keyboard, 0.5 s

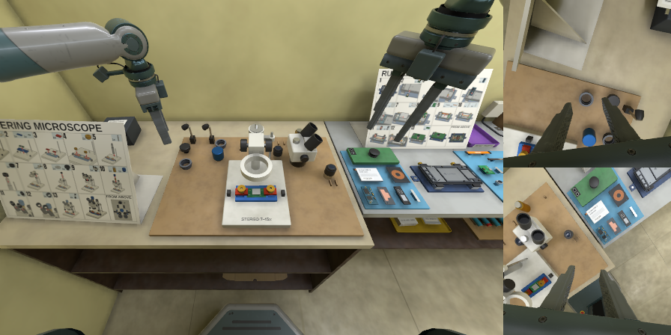R 292 261 348, -1 100 1, 71 1 -71, 47. L -274 392 496, 0 100 0, -40 0 92, 57. Base. Head 0 48. Camera 561, 0 74 67, 100 0 0

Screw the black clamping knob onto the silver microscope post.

R> d16 f1 s8 L> d7 f39 w48 q33
